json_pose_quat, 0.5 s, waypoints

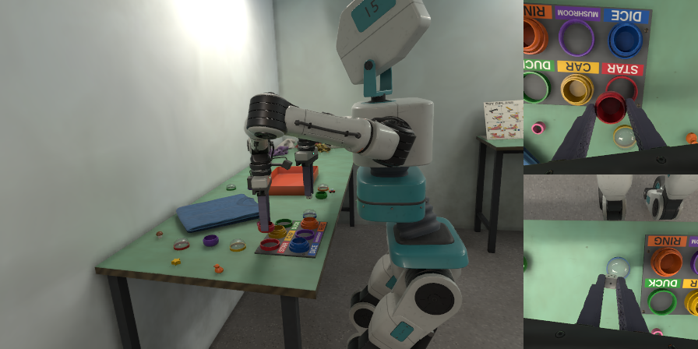R 321 -145 97, 1 -1 -100, 16 99 -1, 19. L 420 127 75, 1 0 -100, -17 99 0, 50. Base. Camera 104 1090 485, 30 -92 -24, -95 -29 -9
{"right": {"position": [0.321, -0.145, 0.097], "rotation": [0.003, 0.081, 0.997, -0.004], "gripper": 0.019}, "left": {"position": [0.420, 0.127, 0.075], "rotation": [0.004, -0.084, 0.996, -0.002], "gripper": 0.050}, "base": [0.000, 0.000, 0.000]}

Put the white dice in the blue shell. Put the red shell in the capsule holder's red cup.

{"right": {"position": [0.312, -0.115, 0.100], "rotation": [0.002, 0.081, 0.997, -0.001], "gripper": 0.014}, "left": {"position": [0.406, 0.148, 0.057], "rotation": [0.001, -0.084, 0.996, 0.001], "gripper": 0.044}}
